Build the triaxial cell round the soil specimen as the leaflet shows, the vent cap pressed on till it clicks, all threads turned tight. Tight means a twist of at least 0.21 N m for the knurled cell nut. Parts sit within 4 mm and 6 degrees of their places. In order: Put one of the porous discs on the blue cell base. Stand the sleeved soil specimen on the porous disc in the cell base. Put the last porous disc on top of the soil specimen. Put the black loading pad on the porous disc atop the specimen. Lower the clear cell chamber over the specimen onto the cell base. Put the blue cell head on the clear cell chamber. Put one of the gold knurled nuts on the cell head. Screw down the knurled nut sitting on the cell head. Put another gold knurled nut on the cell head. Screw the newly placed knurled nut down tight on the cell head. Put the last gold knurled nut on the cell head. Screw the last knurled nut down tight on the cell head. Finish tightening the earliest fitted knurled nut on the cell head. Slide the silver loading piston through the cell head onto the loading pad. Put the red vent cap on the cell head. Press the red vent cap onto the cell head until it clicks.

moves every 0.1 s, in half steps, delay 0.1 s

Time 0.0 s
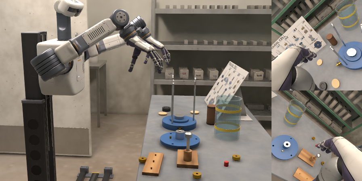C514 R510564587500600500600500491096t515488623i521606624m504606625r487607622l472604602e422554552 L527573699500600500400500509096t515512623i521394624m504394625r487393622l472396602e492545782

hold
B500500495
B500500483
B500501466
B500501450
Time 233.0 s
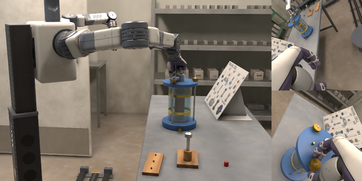C514 R546588651500600499532501595034t515522624i524571625m506571625r490541566l478540559e500528557 L461567817500600500462500592039t515480625i523427625m507426625r490460566l479461559e395524789

R500500500500402500500e532512543
R500502503500392500500
R500500503500386500500
R499500502500380500500e550508597
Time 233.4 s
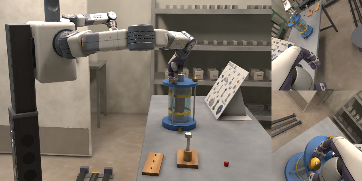C514 R546588651500600499469501595034t515522624i524571625m506571625r490541566l479539560e506531564 L461567817500600500462500592039t515480625i523427625m507426625r490460566l479461559e395524789

R499500502500378500500
R500500500500378500500e541500612
R500502500500376500500
R500500500498376499500e523494606
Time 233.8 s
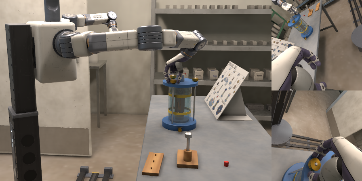C514 R546588651500600500416500554034t515522624i524571625m506571625r490541566l479539560e514532582 L461568817500600500462500592039t515480625i523427625m507426625r490460566l479461559e395525789

R500500500498378499500t500502500i500498500m500498500
R500500500498388499500t500505500i500495500m500495500e510486580
R501500498497400500500
R501500498497424497500t500504500i500495500m500495500e500476541
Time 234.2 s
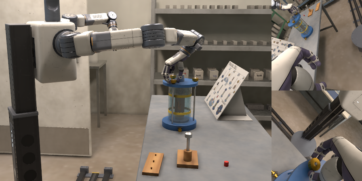C514 R545588652499600501404500472028t515525624i524568625m506568625r490541566l479539560e518532600 L461568817500600500462500592039t515480625i523427625m507426625r490460566l479461559e395524789

R501500498497448497500t500499500i500495500m500495500
R501500498498472499500i499500500m500498500
R501500498500486500500t500504499i499498499m500499499
R503500500500506500500t500510498i499497499m500498498r500500498l500500498e499494502
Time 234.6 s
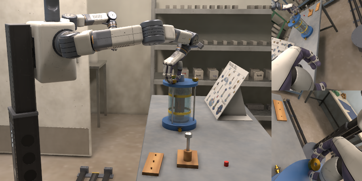C514 R545588652500600500417500444025t515525624i524566626m506564626r490541566l479539560e518529605 L461568817500600500462500592039t515480625i523427625m507426625r490460566l479461559e395524789

R503500500500526500500i500495499m500496498r500500497l501500497e499498494
R501500498498558499500t500507499
R501500498500588500500r500500497l501500497e497510456
R501500498500612500500t502506499r500500497
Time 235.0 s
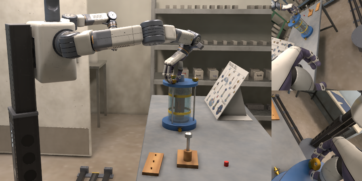C514 R546588652500600500410500456023t514527624i524565625m506565625r490540563l479539557e518529604 L461568817500600500462500592039t515480625i523427625m507426625r490460566l479461559e395524789

R501500498500620500500t503508498l500500498e490500420
R500500500500622500500t503509498i499495498m500495498r500500497l500500498
R500500500501620498500t503510498m500494498l500500498
R500500500503620500500r500501497l500501498e467496388
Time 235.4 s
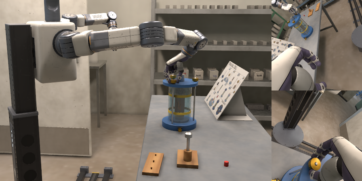C514 R546588652500600499404500528023t514527624i524565625m506565625r490540560l479539554e516530591 L461567817500600500462500592039t515480625i523427625m507426625r490460566l479461559e395524789

R501500498503620500500l500501498
R498500499503622500500
R498500499501622498500r499501498l500501499e448488402
R498500499501614498500
